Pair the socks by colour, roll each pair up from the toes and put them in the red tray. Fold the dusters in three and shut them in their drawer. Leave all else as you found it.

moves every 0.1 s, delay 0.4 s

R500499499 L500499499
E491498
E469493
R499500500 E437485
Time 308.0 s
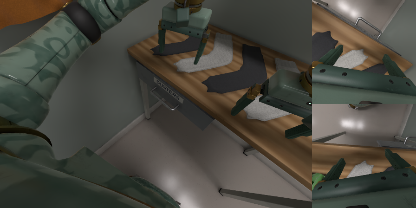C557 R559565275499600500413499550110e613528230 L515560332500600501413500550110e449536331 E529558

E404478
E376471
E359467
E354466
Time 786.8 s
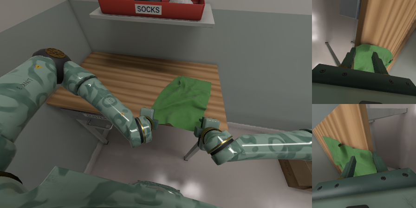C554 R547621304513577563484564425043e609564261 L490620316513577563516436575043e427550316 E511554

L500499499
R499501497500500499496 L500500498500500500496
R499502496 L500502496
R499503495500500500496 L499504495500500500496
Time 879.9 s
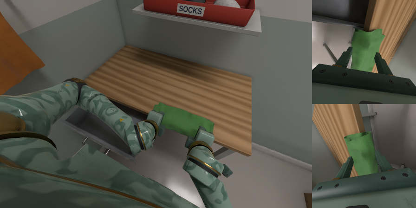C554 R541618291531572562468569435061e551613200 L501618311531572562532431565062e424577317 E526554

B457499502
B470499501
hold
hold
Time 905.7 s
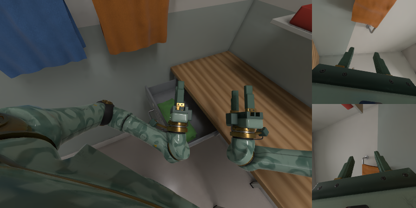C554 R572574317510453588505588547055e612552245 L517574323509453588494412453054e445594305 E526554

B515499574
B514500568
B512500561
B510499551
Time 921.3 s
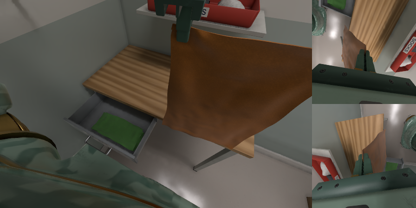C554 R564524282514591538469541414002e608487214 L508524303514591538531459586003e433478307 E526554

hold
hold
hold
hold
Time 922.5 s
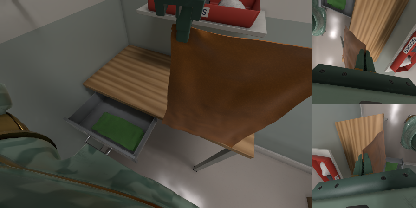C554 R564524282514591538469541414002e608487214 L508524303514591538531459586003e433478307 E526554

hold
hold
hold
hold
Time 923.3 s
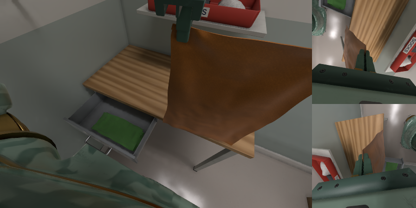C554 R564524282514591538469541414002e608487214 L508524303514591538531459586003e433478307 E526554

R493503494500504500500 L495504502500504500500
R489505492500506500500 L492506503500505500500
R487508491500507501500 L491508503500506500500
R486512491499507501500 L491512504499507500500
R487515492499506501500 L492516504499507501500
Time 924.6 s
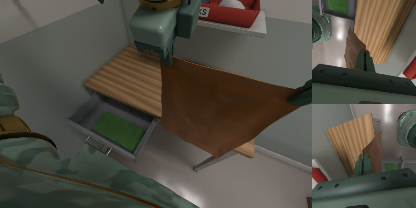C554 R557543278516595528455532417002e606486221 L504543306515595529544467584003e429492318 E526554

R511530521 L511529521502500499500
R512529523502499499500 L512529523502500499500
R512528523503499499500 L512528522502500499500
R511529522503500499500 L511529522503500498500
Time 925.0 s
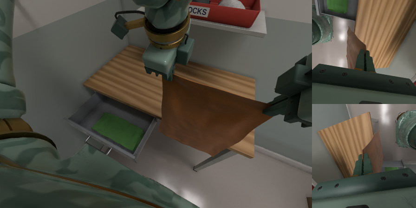C554 R559557283515595527455531416002e609494228 L507557312515595528545469584003e432501324 E526554

R511529521504500498500 L511529521504501497500
R510529521506500497500 L511529521505500497500
R510529521507500497500 L511530521507500497500
R511528521508500496500 L511529521508500496500
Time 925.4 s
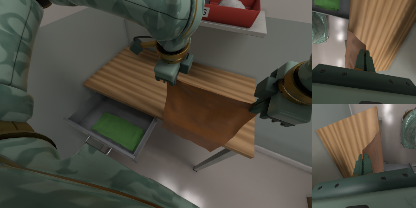C554 R565570293516594530456534417002e611504234 L512570321516594530544466583003e435511328 E526554

R511528522509499496500 L511528522509500495500
R511526523510500496500 L511526523509500494500
R512525523510500496500 L512525523509501495500
R512522525509500496500 L513523524509501495500
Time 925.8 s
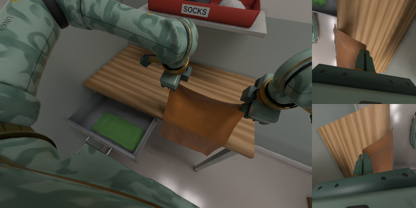C554 R569583302521590537457543420002e612514239 L517583330520590538543457580003e438522331 E526554

R513520526509499495500 L514520526509500495500
R514519528509499495500 L514518528509500495500
R515517529509500496500 L515517529509500495500
R516515531509500496500 L516516531509500495500
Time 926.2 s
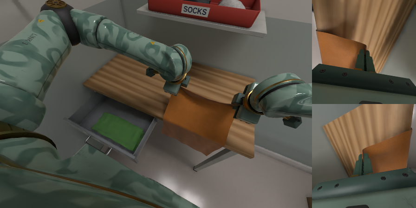C554 R575594312526584548460555426002e613524243 L522594340526584548540445574003e440533332 E526554

R516513532509500496500e494516508 L517513532508500495500
R516510532508500496500e493513509 L517510532508500496500
R515507531507500497500e493511509 L516507530507500496500
R515504529506500497500e493509508 L514505529506500497500
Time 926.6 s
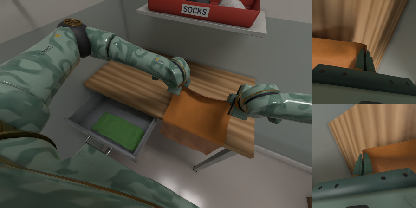C554 R581602324531576557464565433002e611533246 L528602352531576558536434567003e443542332 E526554

R514502526505500498500e494507506 L513502526505500497500
R512500523504500498500e494506506 L512501523
R510500519503500499500e494505506 L510501520503500498500
R508500517503500499500e495503505 L508499518
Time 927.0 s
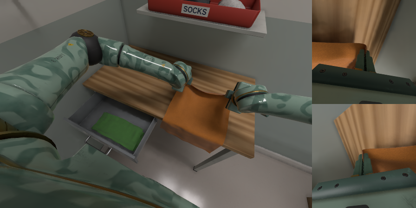C554 R588606336535569564468573439002e608538250 L535606364534568564532427560003e447546331 E526554

R507499513 L507498513502500499500
R505498509 L505498509
R503498505 L503498505
R501498502501500499500
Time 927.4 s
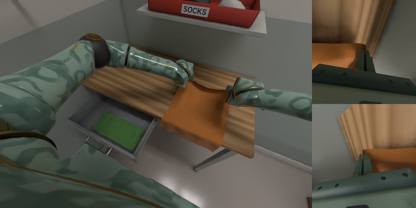C554 R592607345536565567469576443002e605540253 L540607373536565567531424558003e452548330 E526554

hold
L499499500
hold
hold
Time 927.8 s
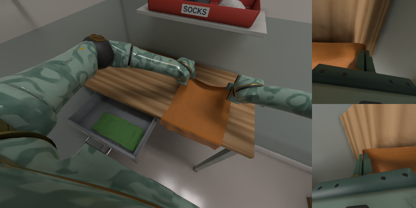C554 R594607348536564567469576443002e605541254 L541607376536565567530424557003e453548330 E526554

hold
R500499499
hold
R500499499
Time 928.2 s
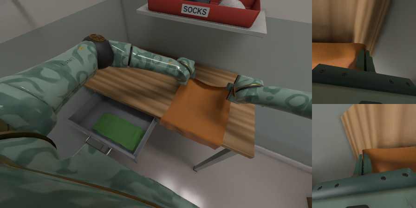C554 R594607348537564567470577443002e605541254 L541607376536565567530424557003e453548330 E526554

hold
hold
hold
R502500504 L502500504
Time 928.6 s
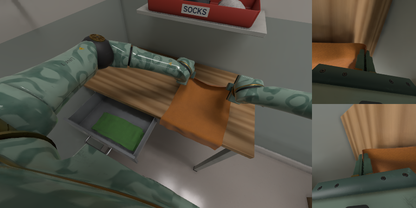C554 R594607347537564567470577443002e605541254 L541607376536565567530424557003e453548330 E526554

R504500508500499500500 L505500508
R506501512 L507500512501501500500
R507501514 L508500514
R506500515 L508500514
R506499513 L507500512
R504499508 L504499507
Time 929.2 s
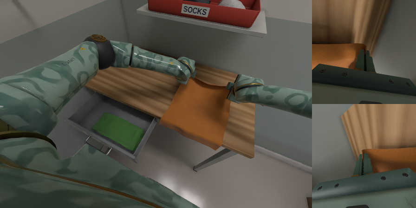C554 R595607350536564568470577443002e603541255 L542607378536565567530424557003e456549329 E526554

R501499502
R499497497 L498496497
R497494493 L496494493
R494490486499500501500 L492490487499500500500
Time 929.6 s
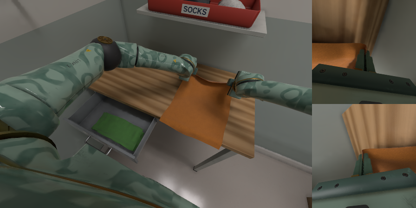C554 R598607356536564568470577443002e601542257 L546607384536564568531423556003e460549328 E526554

R490487480498500501500 L490486481498500501500
R489486477498501501500e510484491 L488486477498500501500
R488488476498501501500 L488489476498499501500
R489491477498500501500 L488492477498499501500
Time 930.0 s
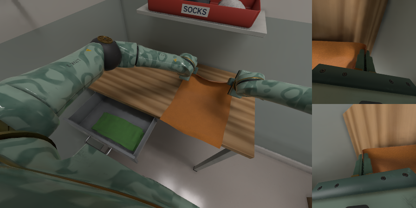C554 R597606354536564568470577443002e603541255 L545606382536564568531423556003e457548329 E526554

R489494477498500501500 L488494478498500501500e489491502
R489495478498500501500 L488496478498500501500
R489497478498500501500 L488497478498500502500
R489499478498500500500 L489498478
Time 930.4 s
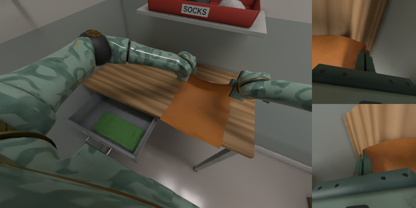C554 R592601345535567566468574441002e607535251 L540601373535566566531425559003e450545331 E526554

R490500478498500500500 L489500478498500501500
R490503479 L489505479
R489508480499500501500 L489509479
R490513480 L490512480499500501500
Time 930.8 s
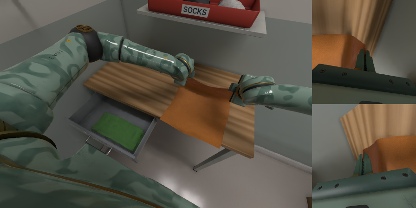C554 R588600336534569564467572439002e610534248 L535599364534569564533427560003e446543332 E526554

R490515481e501506499 L490514481
R491516483 L491516483
R492516486 L492517486
R494519487 L494519488
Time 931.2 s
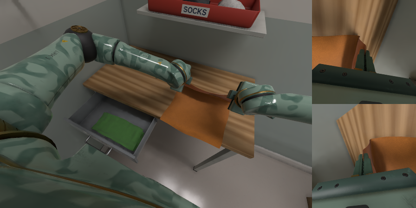C554 R583602327533570563467571438002e611535246 L530602355534570563533428561003e443545332 E526554

R494520488499500500500 L495520488e501510498
R494519490 L495520489
R495516491 L495516491
R495513491 L495513491
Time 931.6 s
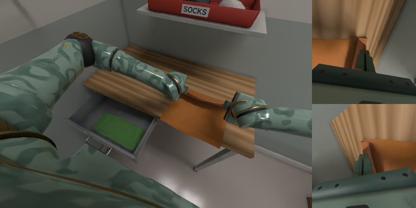C554 R580609320533570563467571438002e611539246 L527609349534570563534429562003e441549331 E526554

R496510491 L495510492
R496507492 L496507493
R497505494 L497505494
hold
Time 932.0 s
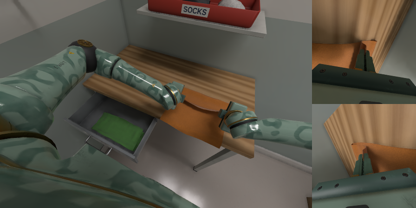C554 R577617316533571562467570437002e611545246 L525617345534570563534429562003e441554330 E526554

hold
hold
hold
R501499499501500501490 L502499499499500500490
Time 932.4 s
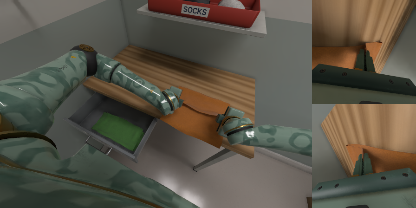C554 R576620314533571562467570437002e611547246 L523620342534570563534429562003e441556330 E526554

R503499499 L503499498
R504499498 L504499498
R504500498500500500512 L503499498500500500512
R502499498 L502499498
R500498498500500500516 L500498497500500500513
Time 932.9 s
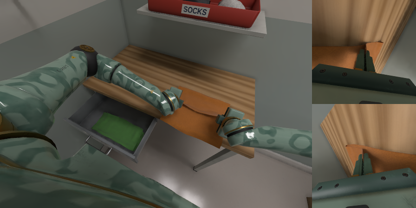C554 R577620314533571563466571438002e611547245 L524620342533571562534430562002e441555330 E526554

R499497499 L499497498
R500497499 L499497499
R499497498 L499497499
R498497497500501500504 L499497497500500500503
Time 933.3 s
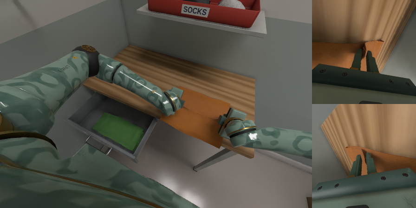C554 R577619313533571563466571438018e612546244 L525619341533571562534430562019e442556330 E526554

R497496494e500497501 L497496494
R496495491500500500506e501496500 L495494492500500500507
R495491488 L494490489
R493487486498500500508 L492488486499500501505
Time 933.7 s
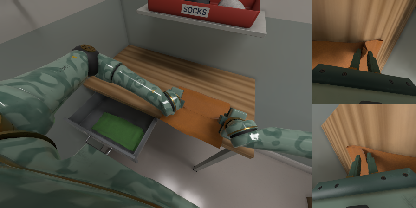C554 R577618312533571562466571438022e612546244 L524618341533571562534430563022e442555330 E526554

R488487480497500501500 L486490481497500501500e493493501
R484490475496500502508 L479495477496499502504e489494501
R483493473497500502500 L477501476496499502500
R484495474497500501506 L480507478496500502500
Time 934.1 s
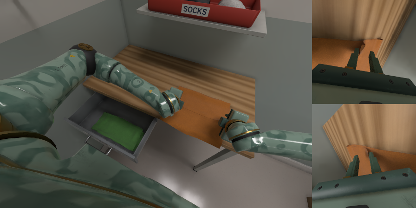C554 R575615308533571562466570437036e613544243 L522615336533572561534430563034e440554330 E526554

R487497479497500501500 L486510484497500502500
R490497485 L493508491
R495498492 L498505496
L499502498500500500503
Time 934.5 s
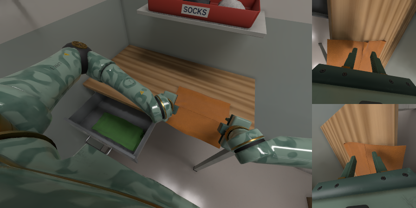C554 R568612297531575559464566434050e613543243 L513615327531576557535435567038e436554330 E526554

hold
hold
hold
hold
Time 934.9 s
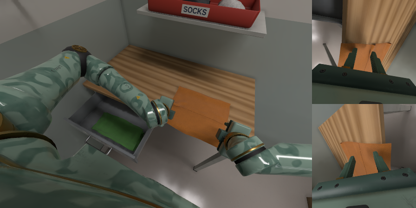C554 R565611293530576557464565433050e613543243 L511617324531577557536436568039e435556329 E526554

L500501500
L500503500
L500504500
L500504499
L500500500
L500499500
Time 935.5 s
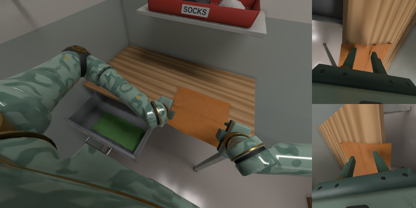C554 R565611293530576557464565433050e613543243 L511618325531577557536436568041e435556329 E526554

hold
hold
hold
hold
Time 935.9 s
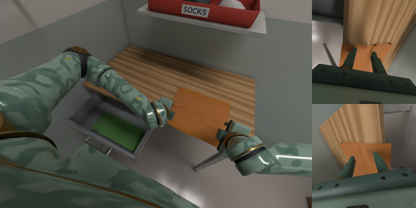C554 R565611293530576557464565433050e613543243 L511618324530577557536436568041e435556329 E526554

L499500497
L497500494
L496500492
L496499493
L497496495
L499493497
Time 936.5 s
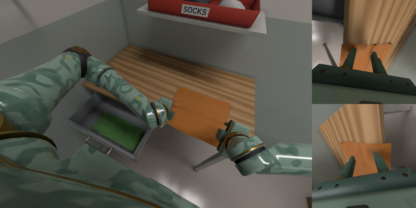C554 R565611293530576557464565433050e613543243 L511618323531577557536436568041e435557329 E526554

L498489497
L498487495
L498490496
hold
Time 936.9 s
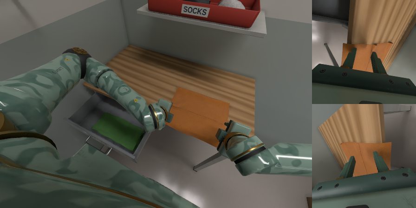C554 R565611293530576557464565433050e613543243 L510617321531577557536436568041e435557329 E526554

hold
hold
hold
R497501491499500500503 L496500494499500501509
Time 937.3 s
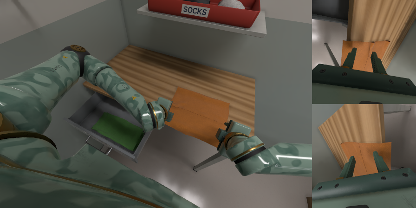C554 R565611293530576557464565433050e613543243 L509613320531577557536436568041e434555329 E526554

R494503483499500501507 L492501488499500501519
R492507479499500501500 L491505484499500501500
R492512479498500501508 L492510485498500501526
R493518484 L495517490
R495523491498500500505 L497521495499500500503e502510497
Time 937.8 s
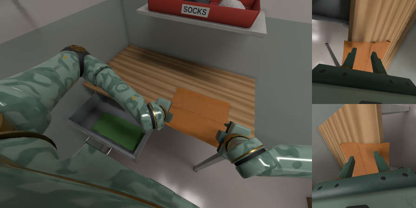C554 R564611290530577557464564432057e613544243 L507613318530577556537437568041e434556329 E526554

R498524497 L500520499e502508498
R501520501 L501516502500500500500e502506498
R503513505501500500500 L503510506501500500500
R504506508502500500496 L504506508501500499496
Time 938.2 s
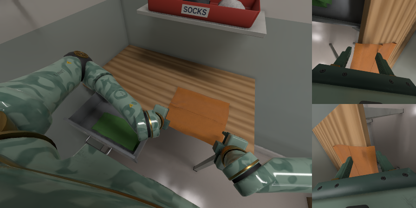C554 R561619284529578555463562431070e612551243 L505620313529579554537438569070e434560328 E526554

R505502511502500499500e500496501 L506502511502500499500
R506500512502500499500e500494502 L505500512502500499500
R504499508 L504499508
hold
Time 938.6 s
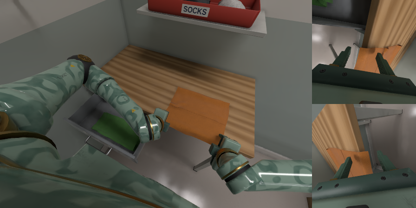C554 R562625285530578555463563431066e611554243 L506625316530578555537437569065e435562327 E526554

hold
hold
hold
hold
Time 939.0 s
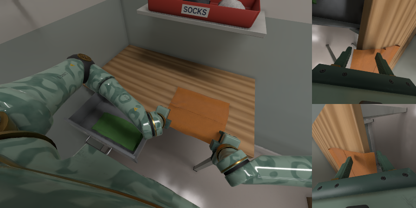C554 R564625289530577557464564432066e611553243 L508625319530577556536436568066e435561328 E526554

R500497499500500500488 L499497499500500500488
R499495499500500500474 L499495498501500500475
R498493498 L499493497
R498492497501500500488 L499493496500500500488
R499493496 L498493496
R498495496500500500488 L498493497500500500487
R498497496 L498497495
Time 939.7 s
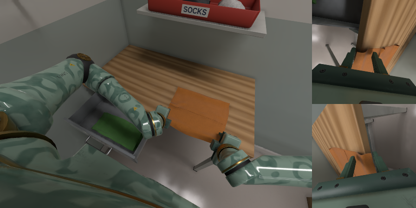C554 R564624288530577556464564432040e611552243 L508624319530576557536435567041e435561328 E526554

R497499496500500500492 L499498497501500500492
R497501495 L498501495
R497502495500500500495 L497502495500500500495
R498503495 L497503496
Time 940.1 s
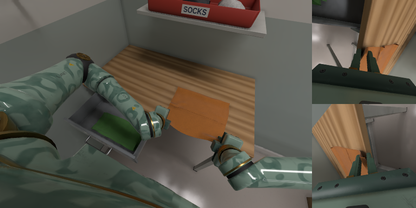C554 R563621287530577557464564433016e611552243 L507622317530577557536436568016e435561328 E526554

R498503496 L498503496
hold
R499501498
hold
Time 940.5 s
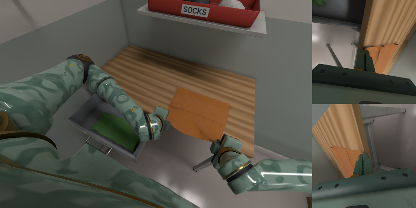C554 R562622285530577557464564433002e611553243 L506622315530577557536436567002e435562327 E526554

hold
hold
B496500499
B484500498
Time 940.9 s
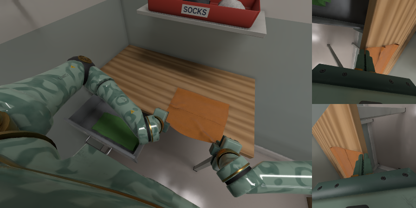C554 R562623284530576557464565433002e611554243 L506623314530577557536436567002e435563327 E526554

B468500496
B455500494
L498498497 B449501492
B450501492
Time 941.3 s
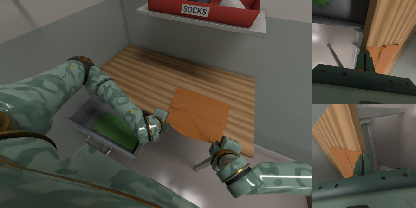C554 R561623284530577556464564432002e610554242 L505623314530577556536436568002e434562326 E526554

B457500494
B470500496
hold
hold
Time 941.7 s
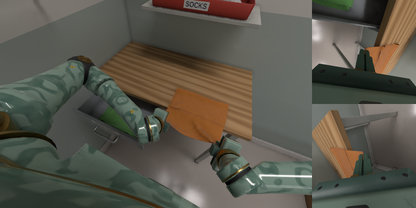C554 R562623284530577557464564433002e611554243 L506623315530576557536436567002e435563327 E526554

hold
hold
hold
hold
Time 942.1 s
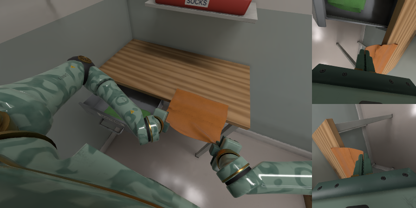C554 R562623284530577557464564432002e611554243 L506623314530577557536436567002e435563327 E526554

hold
hold
hold
R500497500500500500505 L500497500500500500505
